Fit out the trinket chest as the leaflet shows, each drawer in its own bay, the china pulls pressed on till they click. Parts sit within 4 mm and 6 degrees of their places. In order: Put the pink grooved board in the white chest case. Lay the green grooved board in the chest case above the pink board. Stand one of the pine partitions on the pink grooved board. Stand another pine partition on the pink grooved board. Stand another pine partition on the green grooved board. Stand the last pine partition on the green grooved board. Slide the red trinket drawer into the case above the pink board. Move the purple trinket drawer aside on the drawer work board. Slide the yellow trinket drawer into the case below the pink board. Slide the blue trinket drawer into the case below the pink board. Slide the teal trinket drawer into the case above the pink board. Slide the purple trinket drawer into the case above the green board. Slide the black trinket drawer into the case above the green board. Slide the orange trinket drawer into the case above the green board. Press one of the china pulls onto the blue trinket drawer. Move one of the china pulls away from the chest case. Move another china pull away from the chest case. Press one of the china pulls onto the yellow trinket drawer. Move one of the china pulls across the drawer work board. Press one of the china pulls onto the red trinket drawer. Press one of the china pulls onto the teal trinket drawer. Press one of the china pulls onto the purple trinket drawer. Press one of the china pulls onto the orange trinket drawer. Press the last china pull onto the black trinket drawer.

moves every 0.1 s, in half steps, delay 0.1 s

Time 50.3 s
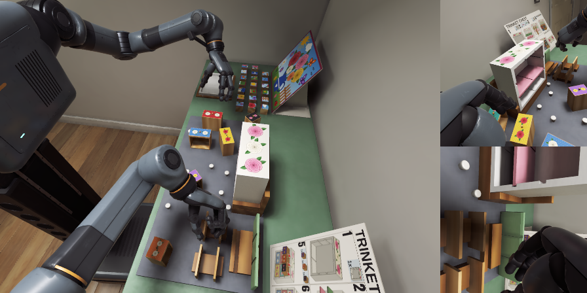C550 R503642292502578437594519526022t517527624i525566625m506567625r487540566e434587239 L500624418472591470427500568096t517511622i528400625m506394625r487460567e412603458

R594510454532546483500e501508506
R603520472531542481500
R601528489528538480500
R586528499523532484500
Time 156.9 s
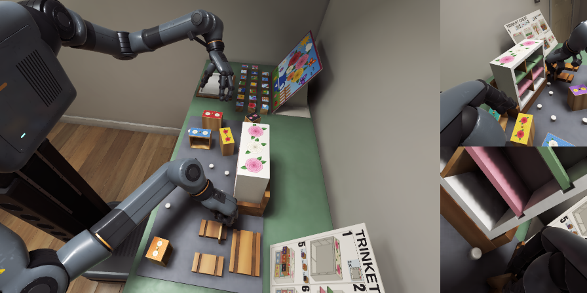C550 R511668314498597474599499486000t517538623i524555624m506554625r487540561e422621266 L501624418472591470427500568096t517511622i528400625m506394625r487460567e412603458

R500482500e509494495
R500476500r500501498
R500474500
R499476498
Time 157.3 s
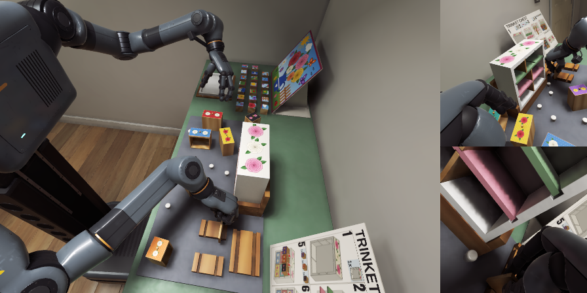C550 R511664314498597474599499486000t517538623i524555624m506554625r487541559e423620265 L501624418472591470427500568096t517511622i528400625m506394625r487460567e412603458

R500484500i499486494r500501498
R500494500
hold
hold
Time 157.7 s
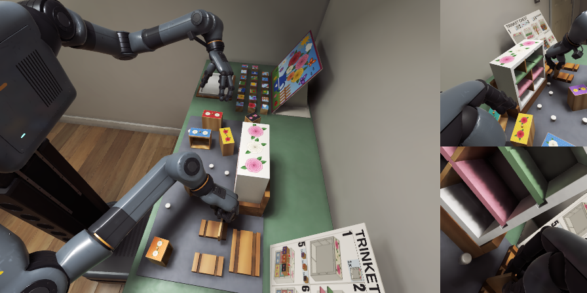C550 R511661314498597474599499486000t517538623i524555624m506554625r487542556e423620265 L501624418472591470427500568096t517511622i528400625m506394625r487460567e412603458

hold
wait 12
R480496494504488502500
R456488490508472502500
R438474498513460502500
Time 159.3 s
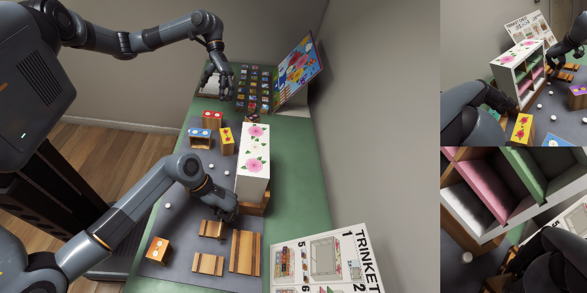C550 R508660314498597476600500493000t517538623i524555624m506554625r487542556e419620260 L501624418472591469427500568096t517511622i528400625m506394625r487460567e412603458

R432462516513454502500
R439448542509452499500e477480455
R452438567506452499500
R471434586502452496500
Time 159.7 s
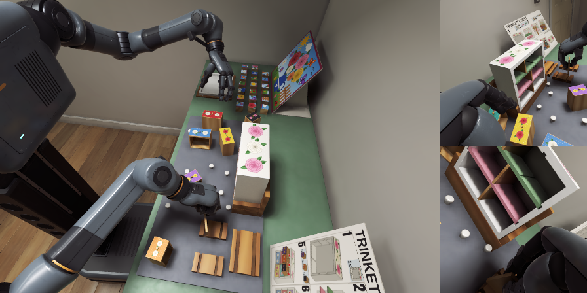C550 R494651320506599484596499527000t517538623i524555624m506554625r487542556e413616250 L500623418472591470427500568096t517511622i528400625m506394625r487460567e412603458

R483434595500452496500
R498436595496452493500
R512442591493452493500
R525452583491450494500
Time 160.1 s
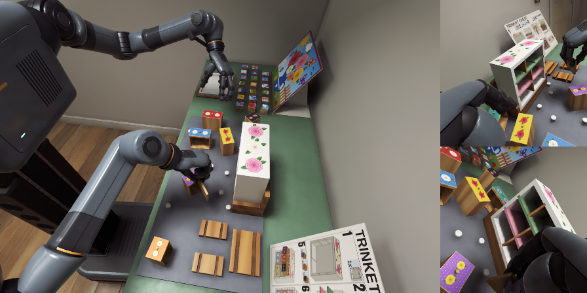C550 R492637340516598485580496560000t517538623i524555624m506554625r487542556e426613256 L501624418472591470427500568096t517511622i528400625m506394625r487460567e412603458

R536462570489450493500
R541474548491460494500
R544484529494470494500
R538492512496482498500
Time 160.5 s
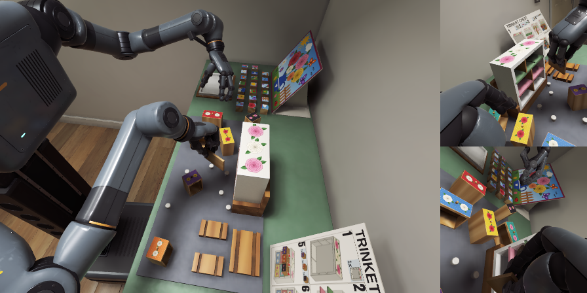C550 R500630354525595485556499583000t517538623i524555624m506554625r487542556e439606262 L501624418472591470427500568096t517511622i528400625m506394625r487460567e412603458

R529496501
R515500498
hold
hold
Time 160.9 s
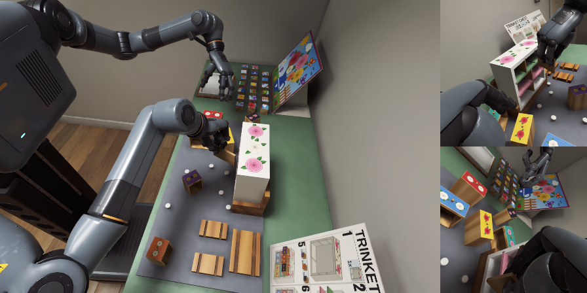C550 R505629355527595485551500586000t517538623i524555624m506554625r487542556e441604263 L501624418472591470427500568096t517511622i528400625m506394625r487460567e412603458

hold
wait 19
Rt505527488r500501500
hold
hold
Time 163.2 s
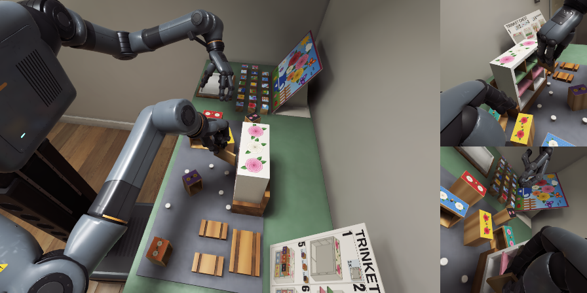C550 R505629355527595485551499586000t517538623i524555624m506554625r486542556e441604263 L501624418472591470427500568096t517511622i528400625m506394625r487460567e412603458

hold
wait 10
R504498500499498498500
R508500498
R508500498
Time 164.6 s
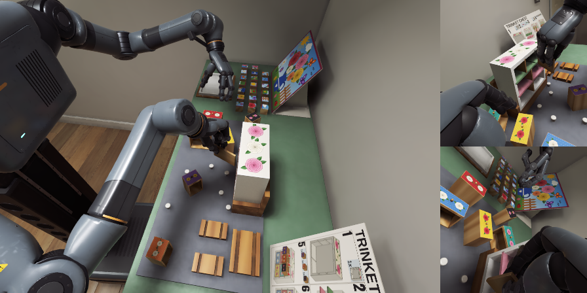C550 R506629355528595485551499586000t517538623i524555624m506554625r486543556e441604263 L501624418472591470427500568096t517511622i528400625m506394625r487460567e412603458

R507500500
R506500501
R503502501
R500502500501500502500
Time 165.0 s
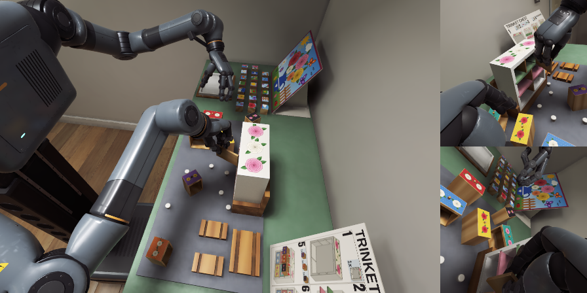C550 R508629354528595485551499586000t517538623i524555624m506554625r486543556e442604263 L501624418472591470427500568096t517511622i528400625m506394625r487460567e412603458

R500502500502498503500
R499498494502486503500
R497496488502474503500
R496496482502466503500
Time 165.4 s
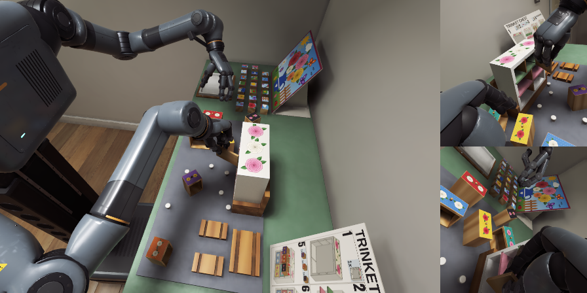C550 R507629354527596488544499590000t517538623i524555624m506554624r486543556e441602261 L501624418472591470427500568096t517511622i528400625m506394625r487460567e412603458

R495496480502464503500
R496496479501466502500
R499496479502468499500
R499498484502476499500
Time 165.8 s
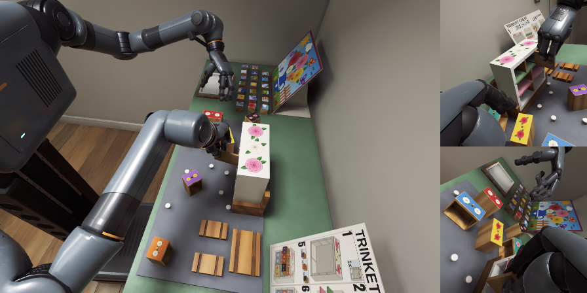C550 R506628350528596496520499598000t517538623i524555624m506554625r486543556e441598255 L501624418472591470427500568096t517511622i528400625m506394625r487460567e412603458

R502502487500484500500
R500500493e505486492
Re504490495
hold
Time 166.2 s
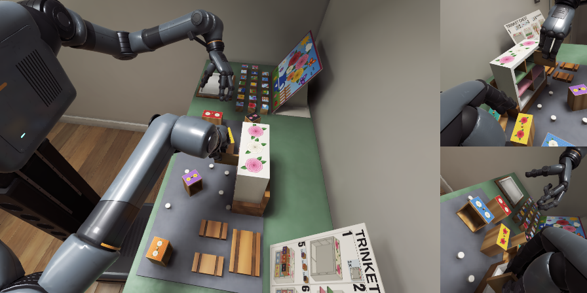C550 R507628348528596499509499600000t517538623i524555624m506554625r486543556e441595253 L501624418472591470427500568096t517511622i528400625m506394625r487460567e412603458

R500500500500500500500
hold
hold
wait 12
R510500496
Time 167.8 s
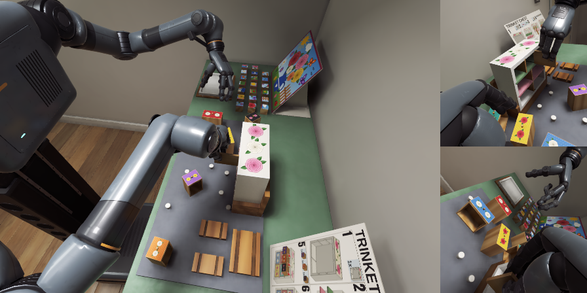C550 R507628348528596499509499600000t517538623i524555624m506554625r486543556e441595253 L501624418472591470427500568096t517511622i528400625m506394625r487460567e412603458

R520500495
R529500494500498500500
R533500496
R530500496
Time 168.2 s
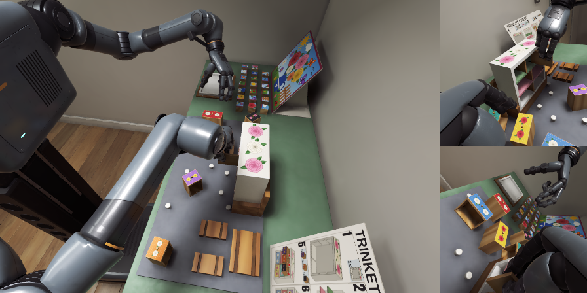C550 R511628347528596499508499600000t517538623i524555624m506554625r486543556e444594254 L501624418472591470427500568096t517511622i528400625m506394625r487460567e412603458

R523500495t504526488i499485493m500487493
R512500497
hold
hold
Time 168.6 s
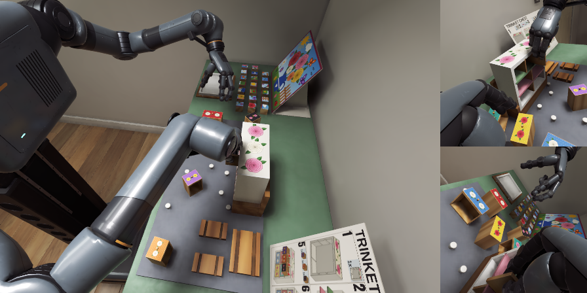C550 R515628346528596499508499600000t517538623i524555624m506554625r486543556e445593256 L501624418472591470427500568096t517511622i528400625m506394625r487460567e412603458

hold
R500500500500498500500t502519493i499489496m500491496
Rt501506498i500497499m500497499
Rt500499500i500501500m500501500
Rt500499500i500501500
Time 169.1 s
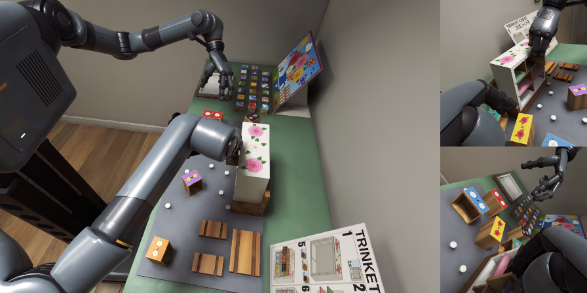C550 R515628347528596499507499600002t517537623i524556625m506555625r486543556e445593256 L501624418472591470427500568096t517511622i528400625m506394625r487460567e412603458

Rt500499500i500502500m500502500
Rt500498500i500502500m500502500
Rt500494500i501506500m500508500r500499502
Rt500493500i501506500r500499505
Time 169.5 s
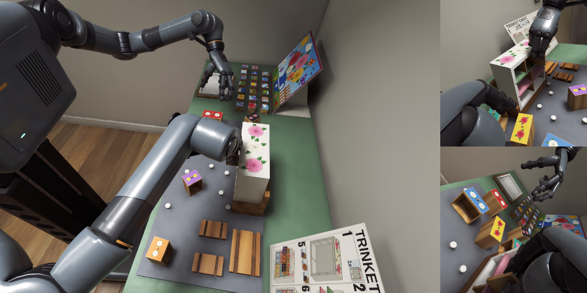C550 R515628346528596499507499600007t517535623i525559625m506557625r486543556e445593256 L501624418472591470427500568096t517511622i528400625m506394625r487460567e412603458

Rt500495500r500499505
Rr500499505
R497498499i500501500r500499505
R484500501r500499504
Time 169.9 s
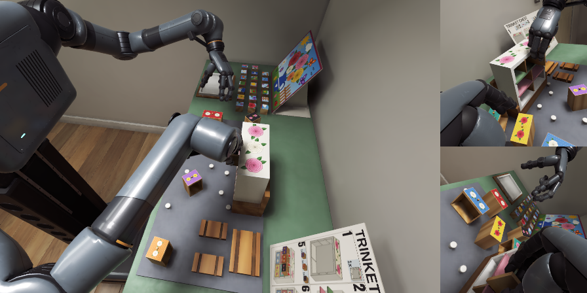C550 R515628347528596499507499600018t517529623i525564625m506564625r487541563e445593256 L501624418472591470427500568096t517511622i528400625m506394625r487460567e412603458

R468502501500500496500
R458504497498500489500r500500502
R457504491497500483500r500500501
R470508486496500479500
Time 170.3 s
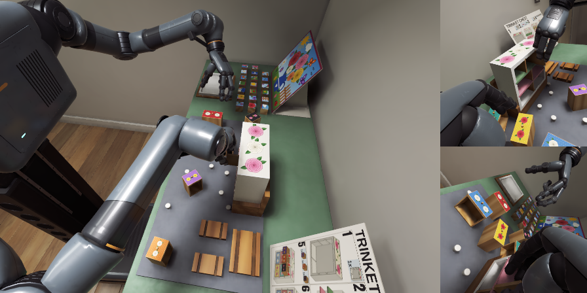C550 R509629346533594498507499600019t517529623i525565625m506564625r487540566e440596251 L501624418472591470427500568096t517511622i528400625m506394625r487460567e412603458

R488510481498500478500
R509508485498500482500
R528506488498500489500
R538502493
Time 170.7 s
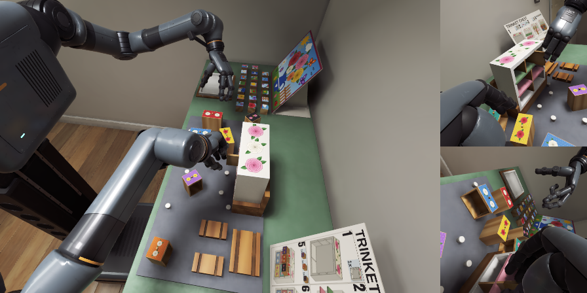C550 R508630343547588497507500600019t517529623i525565625m506564625r487540567e436597248 L501624418472591470427500568096t517511622i528400625m506394625r487460567e412603458

R539500495
R530500496
R521500496
R511498498
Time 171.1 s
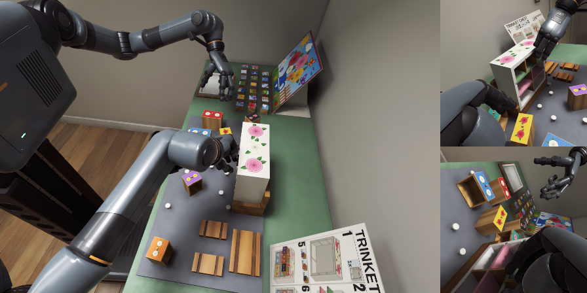C550 R516631341547588496507500600019t517529623i525565625m506564625r487540567e438596250 L501624418472591470427500568096t517511622i528400625m506394625r487460567e412603458

R503498498m500501500
R502500499
R497500499
Rm500501500
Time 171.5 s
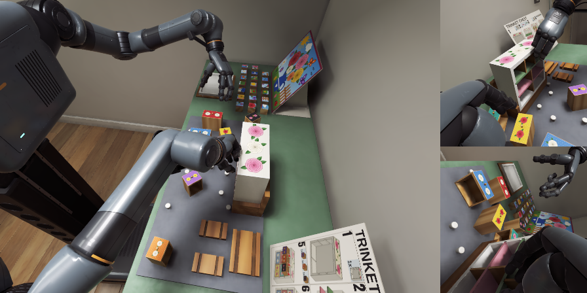C550 R516631341547588496507500600019t517529623i525565625m506564625r487540567e438596249 L501624418472591470427500568096t517511622i528400625m506394625r487460567e412603458

hold
hold
hold
hold
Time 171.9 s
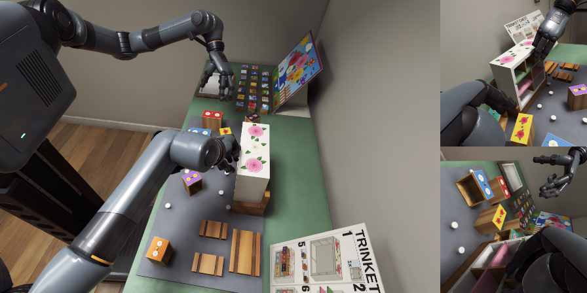C550 R516631341547588496507500600019t517529623i525565625m506565625r487540567e438596249 L501624418472591470427500568096t517511622i528400625m506394625r487460567e412603458

hold
hold
R500500500
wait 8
R486498497501504502500 L497506511498486501500
R470498493503508505500 L498516523497470502500
R460494480507514512500 L494536532494458501500
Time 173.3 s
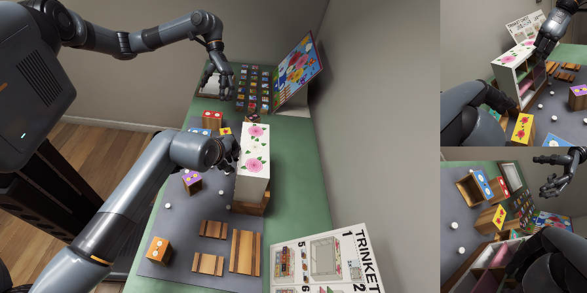C550 R514631341546589496509500600019t517529623i525565625m506565625r487540567e436597248 L501625419473591467422500563096t517511622i528400625m506394625r487460567e408604458

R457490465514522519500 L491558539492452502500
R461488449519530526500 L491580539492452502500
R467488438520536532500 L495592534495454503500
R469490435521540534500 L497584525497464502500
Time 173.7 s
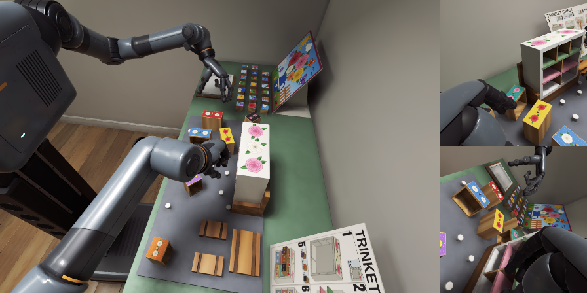C550 R504629332531595499528491595019t517529623i525565625m506565625r487540567e427597240 L500639427486588454405501532096t517511622i528400625m506394625r487460567e394611455

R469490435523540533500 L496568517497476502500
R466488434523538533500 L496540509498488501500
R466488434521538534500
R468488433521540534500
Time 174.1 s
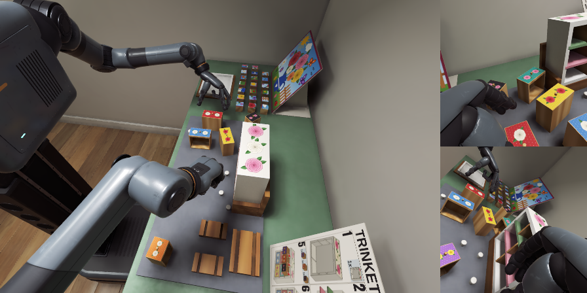C550 R496626318508599511558487580019t517529623i525565625m506565625r487540567e413595231 L499651430492587451401500517096t517511622i528400625m506394625r487460567e390614452

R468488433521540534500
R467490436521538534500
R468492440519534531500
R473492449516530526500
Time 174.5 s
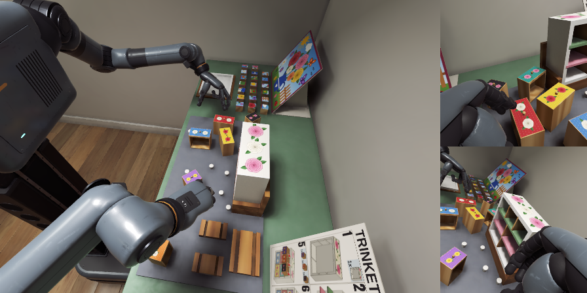C550 R488624304489595528581493558019t517529623i525565625m506565625r487540567e399589224 L499651430492587451402500517096t517511622i528400625m506394625r487460567e390614452

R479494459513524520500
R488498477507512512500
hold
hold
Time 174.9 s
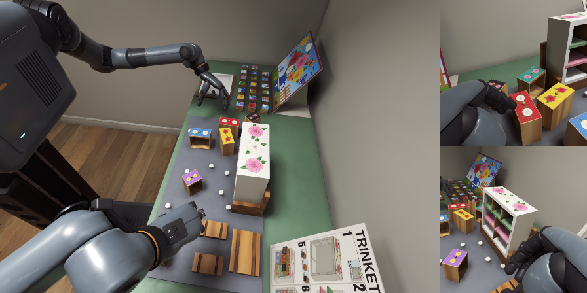C550 R484623297482591538589499545019t517529623i525565625m506565625r487540567e393586222 L499651430492587451402500517096t517511622i528400625m506394625r487460567e390614452

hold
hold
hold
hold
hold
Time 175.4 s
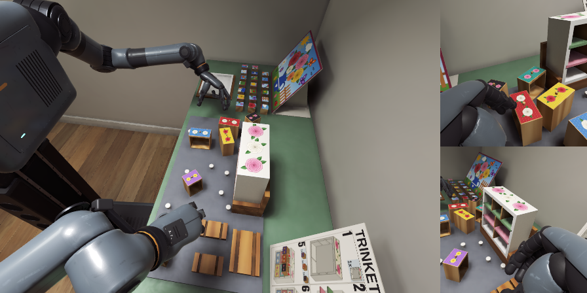C550 R484623298482591538589499545019t517529623i525565625m506565625r487540567e393586223 L499651430492587451402500517096t517511622i528400625m506394625r487460567e390614452

hold
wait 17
L520500487
L544500475
R502500499 L562500467502502499500
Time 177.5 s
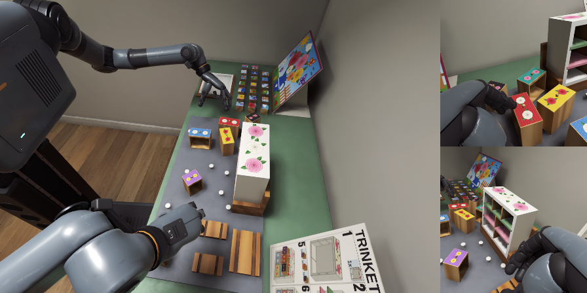C550 R484623298482591538589499545019t517529623i525565625m506565625r487540567e393586223 L504651428492587451402500517096t517511622i528400625m506394625r487460567e395614452

L569500460
L562498464500502500500
L549498472
L526498484
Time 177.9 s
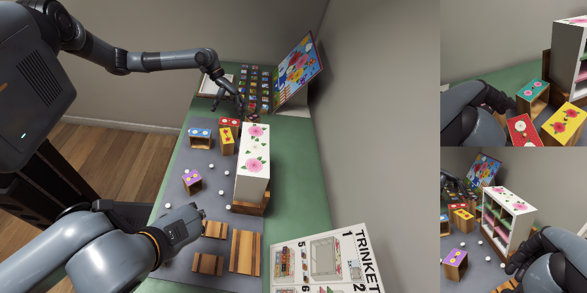C550 R484623297482591538589499545019t517529623i525565625m506565625r487540567e393586223 L518651420490587451402500519096t517511622i528400625m506394625r487460567e408615449

hold
L500498500
hold
L500500500
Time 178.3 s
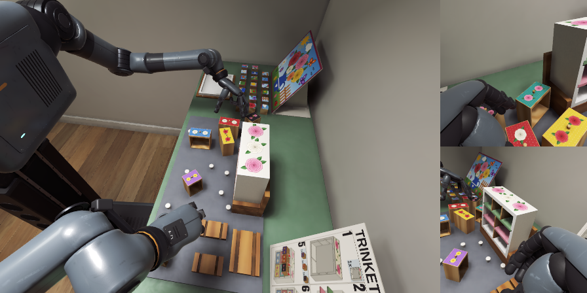C550 R484623298482591538589499545019t517529623i525565625m506565625r487540567e393586222 L518650419491587451402500519096t517511622i528400625m506394625r487460567e409615448

hold
hold
hold
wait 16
L500516496
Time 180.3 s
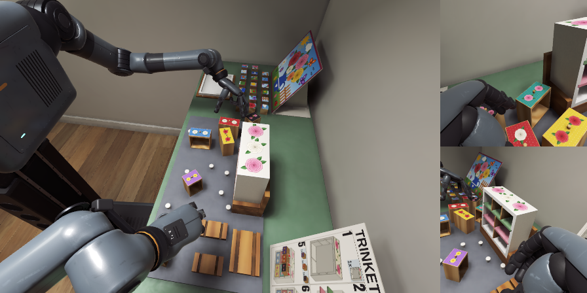C550 R484623298482591538589499545019t517529623i525565625m506565625r487540567e393586223 L518651419491587451402500519096t517511622i528400625m506394625r487460567e409615448

L500534493500502500500
L499544491
L499544491
L498536492
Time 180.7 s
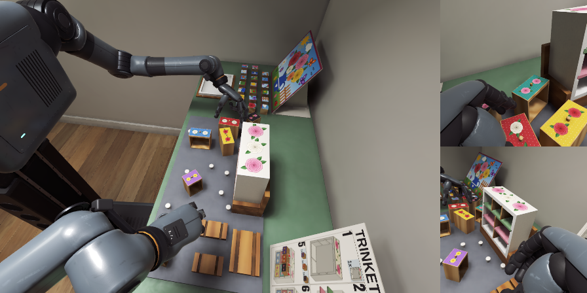C550 R484623298482591538589499545019t517529623i525565625m506565625r487540567e393586223 L518659418490587451402500520096t517511622i528400625m506394625r487460567e409617446

L497524495
L499512498
hold
Li501495498
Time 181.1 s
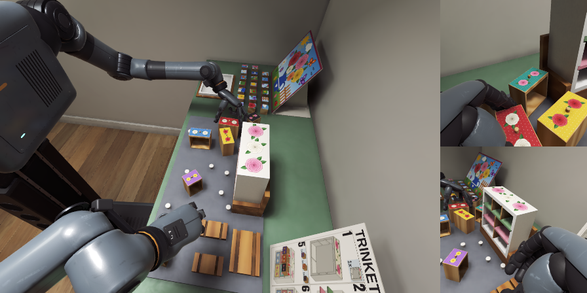C550 R484623298482591538589499545019t517529623i525565625m506565625r487540567e393586223 L518662417491587451402500520096t517511622i529399625m506394625r487460567e409617445

Li501494498
Lt500494501i500496499m500502500
Lt500491501i500498499m500507500
Lt500492501m500512500
Lt500494500m500512500
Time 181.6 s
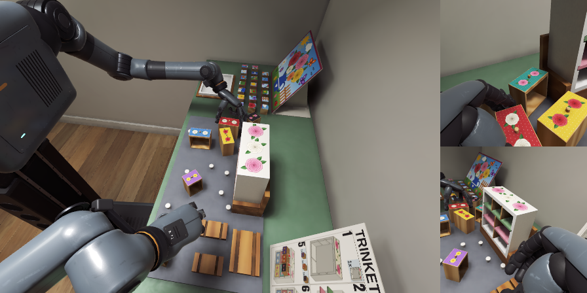C550 R484623298482591538589499545019t517529623i525565625m506565625r487540567e393586223 L517662417491587451402500520088t517503623i529397624m506401625r487460567e409617445

L500500500t500495500m500505500
Lt500493501i500505501m500501500
Lt500485501i499510502m500505500r500500497
Lt500478501i499513503m500511500
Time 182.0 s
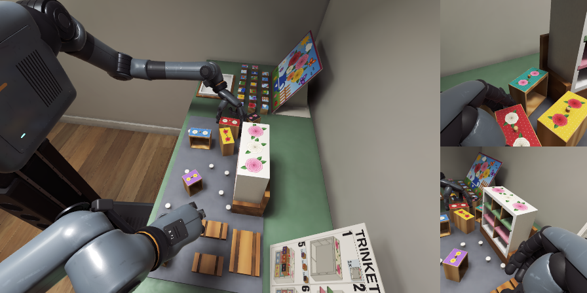C550 R484623298482591538589499545019t517529623i525565625m506565625r487540567e393586223 L517662417491587451402500520082t517500624i528401625m506402624r487460566e409617445

Lm500513500r500500497
Lt501478500i499511501m500515499r500500497
Lr500500497
Lt502477500i499509501r500500497
